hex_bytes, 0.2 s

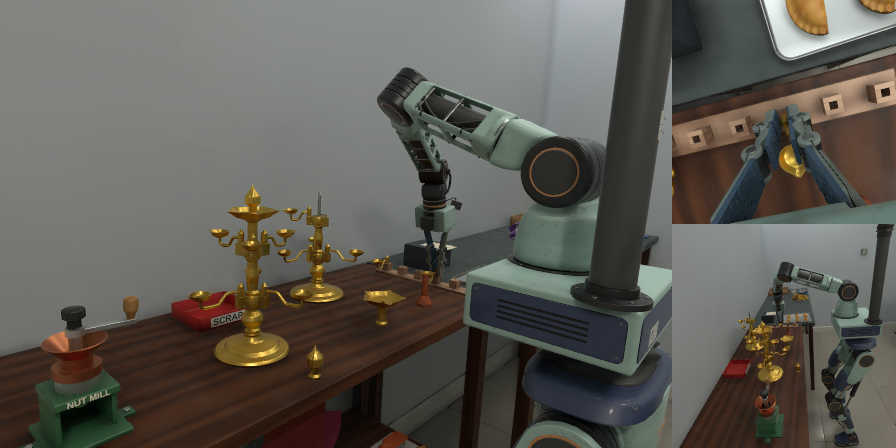R 301 356 1330, 13 98 15, 73 1 -68, 11. Base. Camera 413, 1 18 98, 100 -3 0

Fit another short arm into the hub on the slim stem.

819802750800800800FF2800800800
